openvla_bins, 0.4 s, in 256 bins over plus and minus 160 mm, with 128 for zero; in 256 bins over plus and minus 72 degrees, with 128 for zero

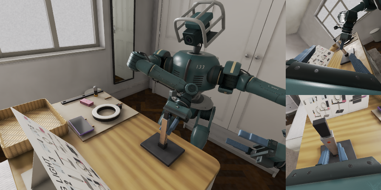R 94 147 676, -57 79 -23, -71 -33 62, 25. L 316 148 549, -87 -38 31, 13 44 89, 110. Base. Camera 1334, 4 -89 -45

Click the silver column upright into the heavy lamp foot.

128 132 130 128 128 128 29 128 128 128 128 128 128 255 128 128 128
